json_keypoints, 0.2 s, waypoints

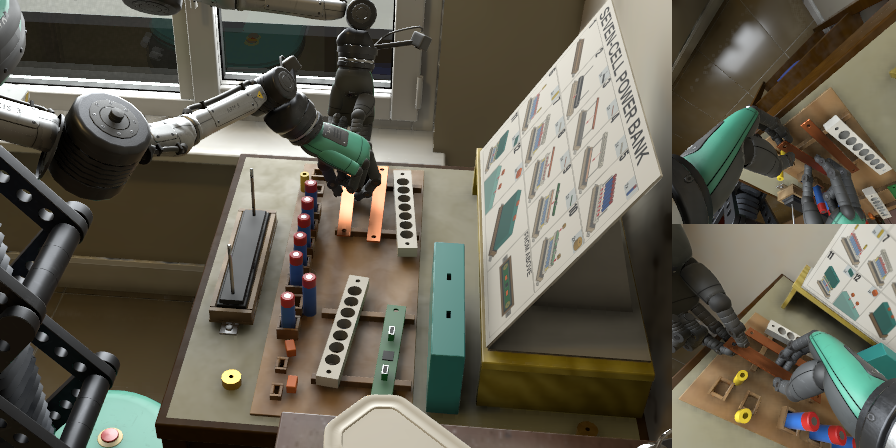R 518 197 831, 4 12 -99, 100 3 4, 16, tips 14 31 124, 24 62 125, 6 62 125, -10 42 56, -22 42 51. L 517 284 840, -7 -91 -40, -2 -40 92, 13, tips 15 -33 124, 24 -61 126, 6 -61 125, -10 -41 65, -22 -39 59. Base. Camera 626 -1024 1714, -8 79 -61, 99 11 0
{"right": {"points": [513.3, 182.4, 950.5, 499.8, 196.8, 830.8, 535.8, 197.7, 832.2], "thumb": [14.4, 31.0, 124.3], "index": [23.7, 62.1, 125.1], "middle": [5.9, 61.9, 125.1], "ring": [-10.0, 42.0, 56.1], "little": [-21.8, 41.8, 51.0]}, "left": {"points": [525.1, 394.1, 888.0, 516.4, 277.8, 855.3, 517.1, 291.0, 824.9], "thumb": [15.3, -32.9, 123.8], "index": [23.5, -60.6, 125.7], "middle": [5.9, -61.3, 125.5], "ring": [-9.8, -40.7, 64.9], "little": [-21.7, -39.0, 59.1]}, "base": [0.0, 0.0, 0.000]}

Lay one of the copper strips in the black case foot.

{"right": {"points": [513.3, 182.4, 950.8, 507.2, 197.0, 831.4, 528.4, 197.6, 832.2], "thumb": [15.9, 40.1, 121.7], "index": [22.6, 58.8, 124.2], "middle": [5.7, 56.9, 123.2], "ring": [-10.5, 41.5, 56.7], "little": [-21.3, 41.4, 51.2]}, "left": {"points": [525.6, 417.2, 892.5, 515.9, 301.0, 859.9, 516.7, 314.2, 829.4], "thumb": [14.9, -33.0, 123.6], "index": [23.6, -61.4, 125.7], "ring": [-9.8, -40.7, 66.3], "little": [-21.4, -39.2, 58.8]}}
